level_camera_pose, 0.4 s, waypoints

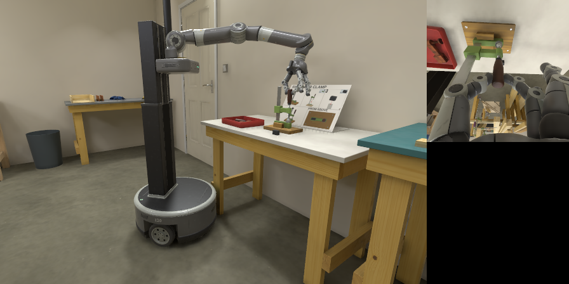R 439 47 1338, -27 94 -19, 54 -1 -84, 19, tips 0 -22 175, 30 95 176, 0 21 178, -30 94 177. Base. Camera 1043, 0 25 97, 100 1 0
R610512585473594481554499416019t500500500i500500500m500500500r500500500 B500500500

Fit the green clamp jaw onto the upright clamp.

R610511585473595482554500416029t500495500i500501500m500505500
